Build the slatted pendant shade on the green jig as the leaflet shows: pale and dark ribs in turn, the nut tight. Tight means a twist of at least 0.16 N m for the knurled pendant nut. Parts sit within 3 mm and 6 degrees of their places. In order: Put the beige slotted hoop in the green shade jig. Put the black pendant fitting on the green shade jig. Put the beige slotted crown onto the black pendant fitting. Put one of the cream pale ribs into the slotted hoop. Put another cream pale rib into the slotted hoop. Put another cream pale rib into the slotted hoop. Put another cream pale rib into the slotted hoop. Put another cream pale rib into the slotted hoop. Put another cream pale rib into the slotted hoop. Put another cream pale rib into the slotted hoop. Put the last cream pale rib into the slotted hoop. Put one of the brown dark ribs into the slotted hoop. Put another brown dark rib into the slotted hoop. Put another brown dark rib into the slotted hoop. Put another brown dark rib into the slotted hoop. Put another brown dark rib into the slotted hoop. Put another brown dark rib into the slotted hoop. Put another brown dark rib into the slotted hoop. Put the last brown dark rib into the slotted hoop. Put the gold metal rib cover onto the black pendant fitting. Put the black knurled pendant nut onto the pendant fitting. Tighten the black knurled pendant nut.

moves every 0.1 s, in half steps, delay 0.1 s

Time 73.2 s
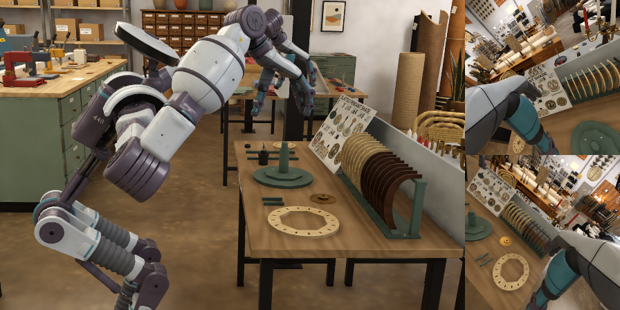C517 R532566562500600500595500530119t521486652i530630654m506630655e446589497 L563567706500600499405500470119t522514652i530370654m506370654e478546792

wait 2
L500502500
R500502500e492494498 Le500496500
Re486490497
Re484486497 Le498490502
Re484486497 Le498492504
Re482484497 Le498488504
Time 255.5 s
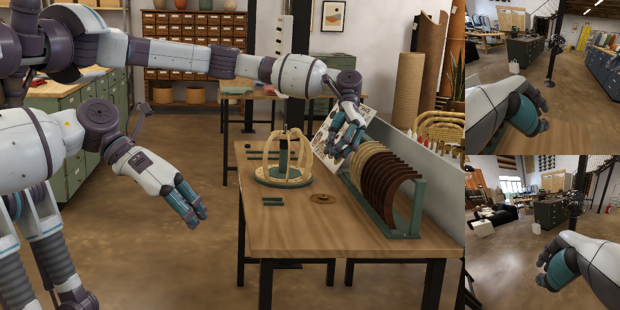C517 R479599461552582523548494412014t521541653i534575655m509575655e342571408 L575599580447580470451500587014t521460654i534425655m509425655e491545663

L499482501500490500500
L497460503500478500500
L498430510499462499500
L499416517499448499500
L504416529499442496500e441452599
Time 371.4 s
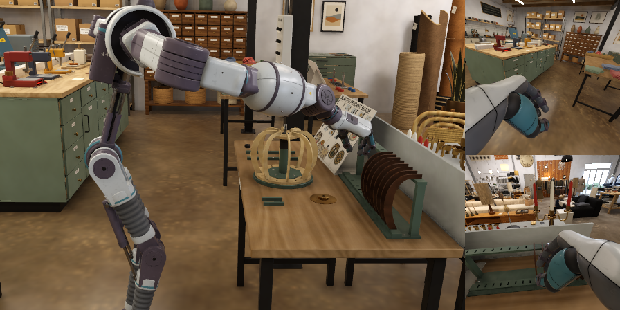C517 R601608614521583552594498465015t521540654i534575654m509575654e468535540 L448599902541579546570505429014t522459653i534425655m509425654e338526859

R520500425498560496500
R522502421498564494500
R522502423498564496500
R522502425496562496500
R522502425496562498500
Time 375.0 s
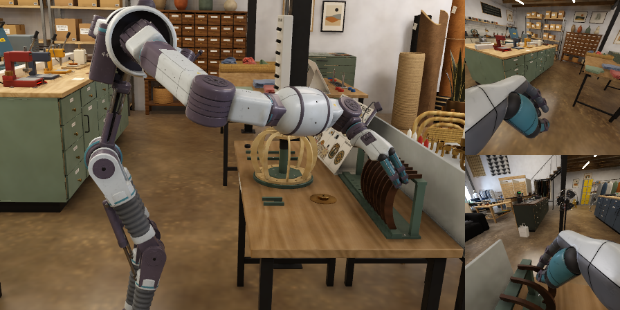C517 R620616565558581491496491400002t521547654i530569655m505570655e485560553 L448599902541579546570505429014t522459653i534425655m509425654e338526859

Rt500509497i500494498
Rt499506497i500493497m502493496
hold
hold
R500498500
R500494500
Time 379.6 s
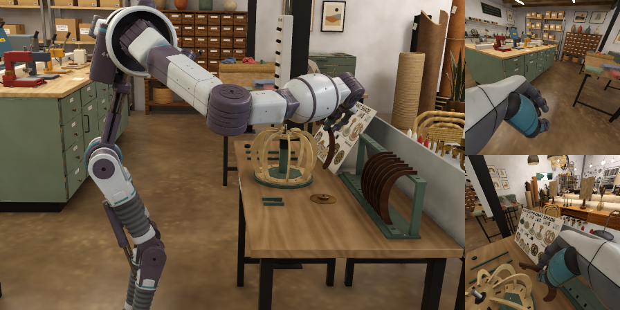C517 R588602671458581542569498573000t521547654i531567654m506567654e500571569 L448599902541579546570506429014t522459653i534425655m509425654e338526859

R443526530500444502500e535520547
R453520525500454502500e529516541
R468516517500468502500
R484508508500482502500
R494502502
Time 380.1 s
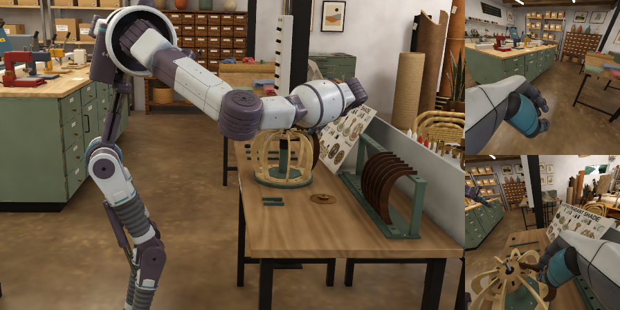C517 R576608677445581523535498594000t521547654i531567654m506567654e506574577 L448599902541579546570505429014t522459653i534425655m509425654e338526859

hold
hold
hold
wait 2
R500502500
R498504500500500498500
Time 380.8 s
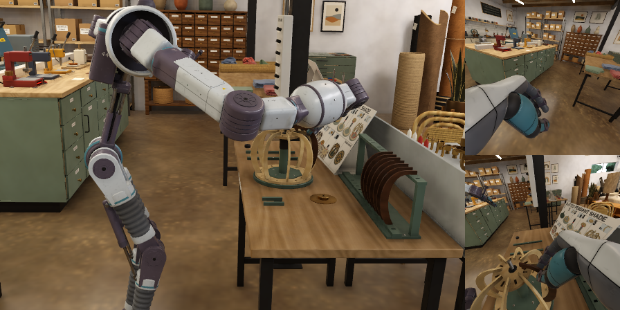C517 R575608677444580522534498594000t521547654i531567654m506567654e507574578 L448599902541579546570505429014t522459653i534425655m509425654e338526859

R498508500502502496500
R498510498504504496500
R498512498504502498500
R496510498504500498500
R498506502
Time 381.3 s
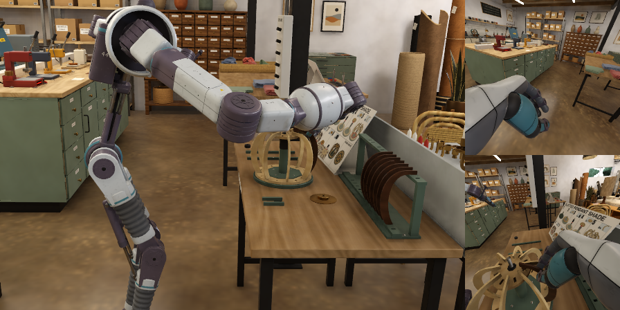C517 R575610677447581524535495594000t521547654i531567654m506567654e505575576 L448599902541579546570505429014t522459653i534425655m509425654e338526859

R500504500
hold
hold
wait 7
R502500500502502500500
hold
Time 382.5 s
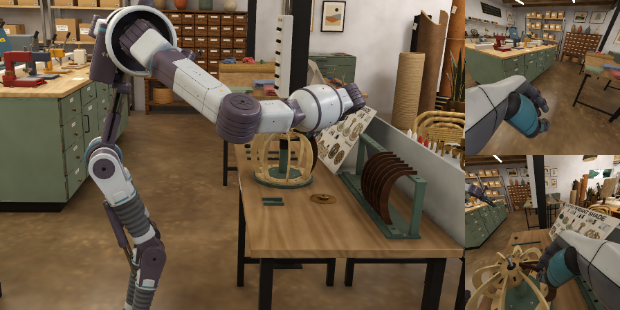C517 R575611677447581525535494593000t521547654i531567654m506567654e504576576 L448599902541579546570505429014t522459653i534425655m509425654e338526859

hold
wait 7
R498500500
hold
hold
hold
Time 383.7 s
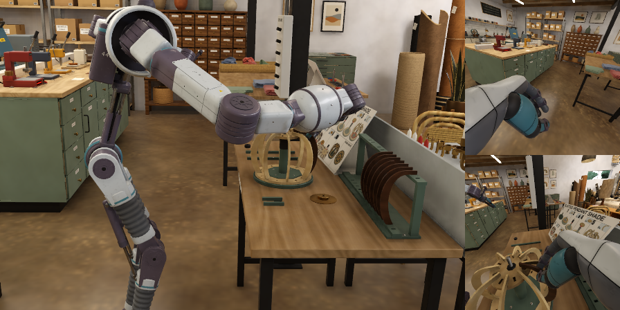C517 R575611677447581526536493593000t521547654i531567654m506567654e504576576 L448599902541579546570505429014t522459653i534425655m509425654e338526859

R500502500
R500504500
R500504500
R500504500
R500504500
R500504500
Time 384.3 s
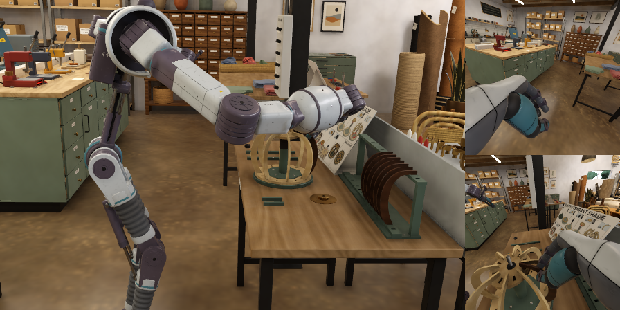C517 R575612677447581526536493593000t521547654i531567654m506567654e504577576 L448599902541579546570505429014t522459653i534425655m509425654e338526859

hold
R500502500
hold
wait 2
R500502502
R500506500
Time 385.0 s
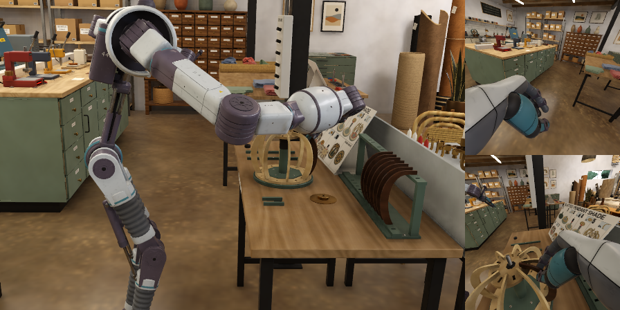C517 R575612677447581526536493593000t521547654i531567654m506567654e503577576 L448599902541579546570505429014t522459653i534425655m509425654e338526859

R500508500
R500506500
R500504500
hold
hold
hold
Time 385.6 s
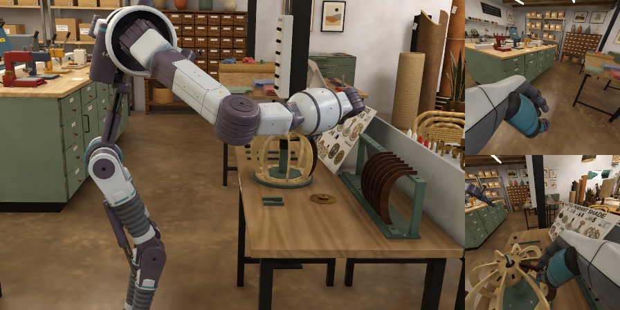C517 R575614677447581526536493593000t521547654i531567654m506567654e503577576 L448599902541579546570505429014t522459653i534425655m509425654e338526859

hold
Rt500507498i500496499m500499500
Rt499500500i500499500m500499500
R498502498t500499500i500501500m500501500
hold
Rt500500499i500501500m500501500
R500498500t500499500i500501500m500502500
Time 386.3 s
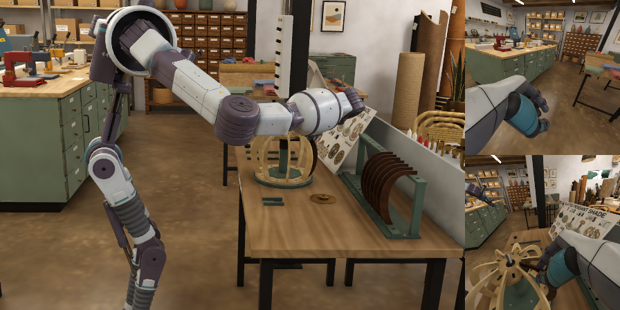C517 R575614676447581526536494593004t521545654i531569654m505568654e503577576 L448599902541579546570505429014t522459653i534425655m509425654e338526859

Rt500495500i499505500m499505500
Rt500495500i501506500m501506500
Rt500497499i502505500m502505500
R502496498
R510486496i502500500m502501500
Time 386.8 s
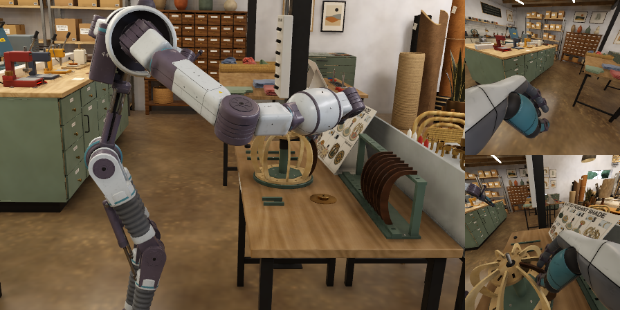C517 R575614676447581526536493593014t521540653i532575654m507574654e503577576 L448599902541579546570505429014t522459653i534425655m509425654e338526859

R518476488500502500500i501500500
R525472473500512500500t500501500
R527476455500526500500m501500500
R524486437500544500500e448466433
R522496425500556498500e428456414
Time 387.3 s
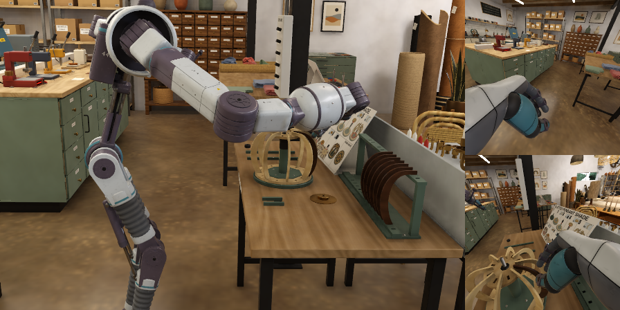C517 R581608670451581533548494588014t521541653i533575654m509575654e502574573 L448599902541579546570505429014t522459653i534425655m509425654e338526859

R522498419500560498500e420448412
R522502421500560498500e422442420
R522500423502560498500
R522500423502562498500
R522502423500562498500
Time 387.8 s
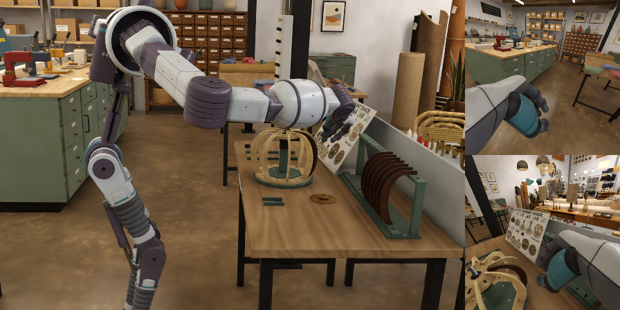C517 R588608648478581555589493546014t521541653i533575654m509575654e480556549 L448599902541579546570505429014t522459653i534425655m509425654e338526859

R520500427498560498500
R518502434500552498500
R516502442500546498500
R515502448498544500500
R515500450498542500500
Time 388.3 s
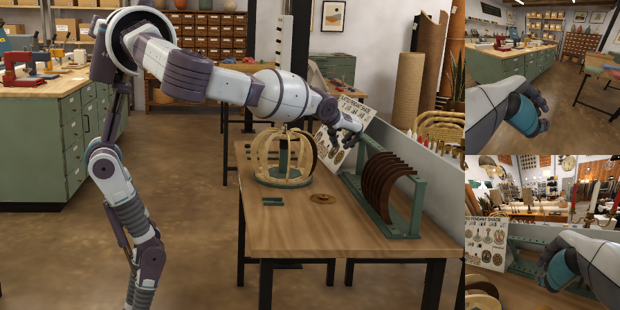C517 R594608631505581558600493501014t521541653i533575654m509575654e470540541 L448599902541579546570505429014t522459653i534425655m509425654e338526859

R513502452500540498500
R513502452500540498500
R515500448498544498500
R517500446498548498500
R520502441498552500500
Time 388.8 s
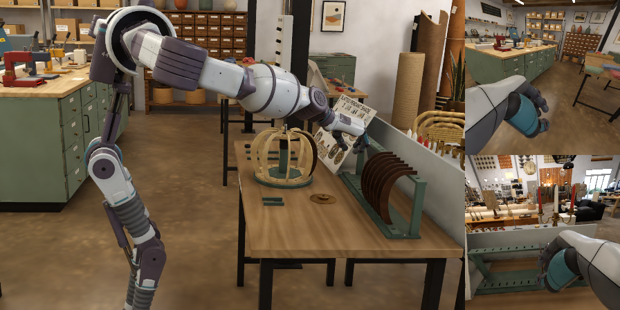C517 R598608619524581553594493468014t521541653i533575654m509575654e467535540 L448599902541579546570505429014t522459653i534425655m509425654e338526859

R524500435498556500500
R526498431498560498500
R524500431498562498500
R524502431498562500500
R526502431498562500500
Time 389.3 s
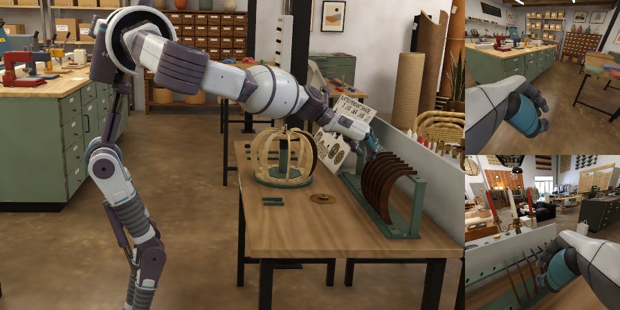C517 R605608601547581534566493425014t521541653i533575654m509575654e468537540 L448599902541579546570505429014t522459653i534425655m509425654e338526859

R526504433498562500500e537564525
R526504433498562500500e545568533
R528502435498562500500e551572539
R528502437496560502500
R521506451496548502500
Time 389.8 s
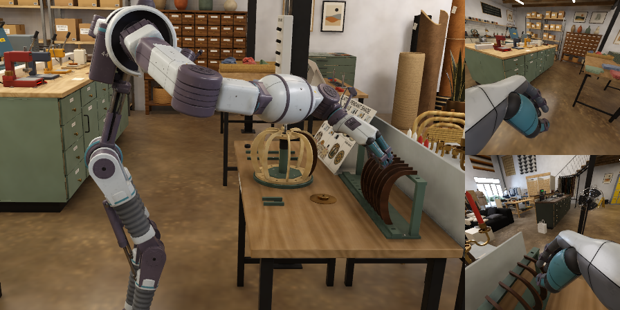C517 R613608581558581505518493402014t521541653i533575654m509575654e476552547 L448599902541579546570505429014t522459653i534425655m509425654e338526859

R515502468498532500500
R506502484498518500500
hold
hold
hold
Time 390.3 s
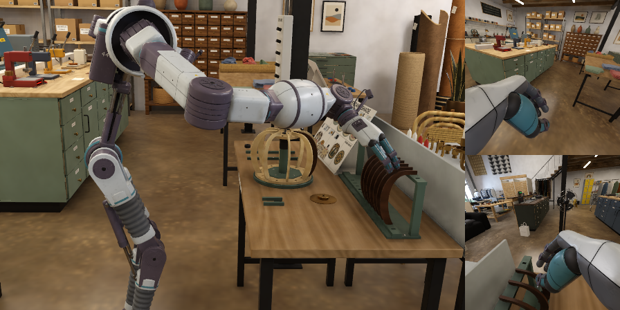C517 R615608574558581492498492400014t521541653i533575654m509575654e484561553 L448599902541579546570505429014t522459653i534425655m509425654e338526859

hold
hold
R502506498
R506510498
R510520498498502500500
R514526496498502498500
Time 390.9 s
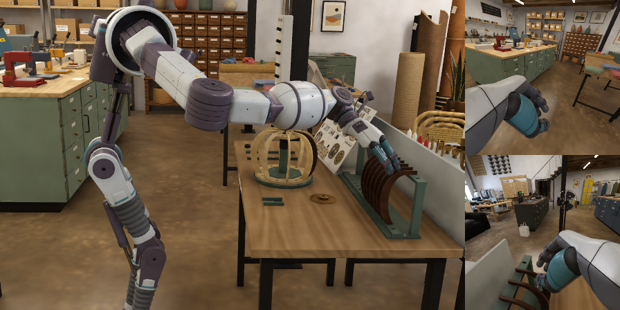C517 R616610574558581491497491400014t521541653i533575654m509575654e485563554 L448599902541579546570505429014t522459653i534425655m509425654e338526859

R516528496
R514522494
R510514494
R506510494
hold
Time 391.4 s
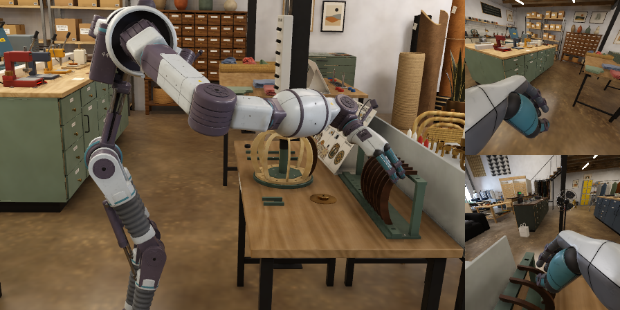C517 R620615573558581491496491400014t521541653i533575654m509575654e486566556 L448599902541579546570505429014t522459653i534425655m509425654e338526859

hold
hold
Rt500504501i498497500m498496500
hold
Rt501506500i498497500m499495500
Rt501506499i498497500m499495499
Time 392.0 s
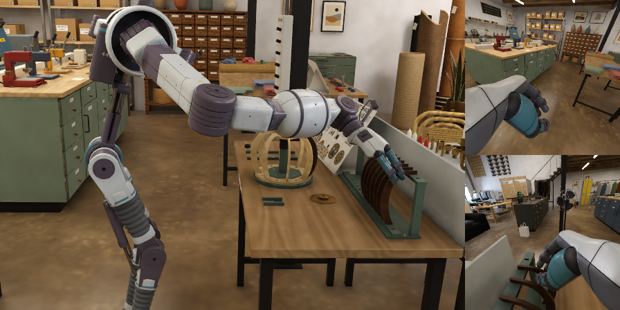C517 R620616573558581491497491400009t521544654i532573654m507572654e486566556 L448599902541579546570505429014t522459653i534425655m509425654e338526859

Rt501506498i498496499m499494498
Rt501509497i499495499m499493497
Rt501512497i500495499m499493497
R500500500t501512497i500496499m500493496
Ri500494498m500493496
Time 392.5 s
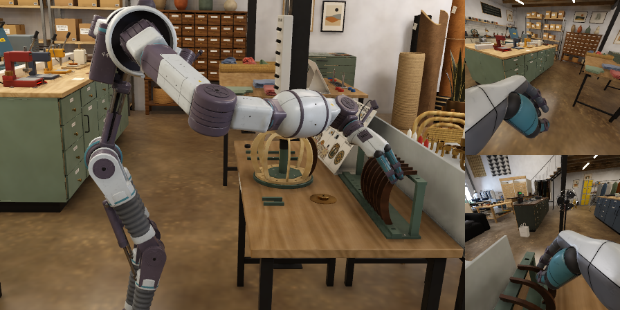C517 R620616573558581491497491400002t522546653i530568654m506568654e486566556 L448599902541579546570505429014t522459653i534425655m509425654e338526859

Rt501513496
Ri500493498
hold
hold
R500500498
R500496498
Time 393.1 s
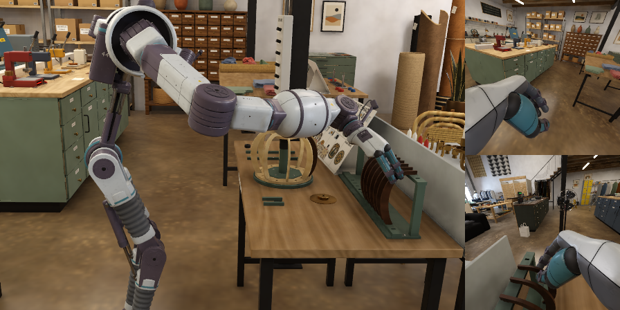C517 R620615573558581491497491400000t521547654i530567654m505568653e486566556 L448599902541579546570505429014t522459653i534425655m509425654e338526859

R500490500
R500484500
R500480500
R500482500
R500486500
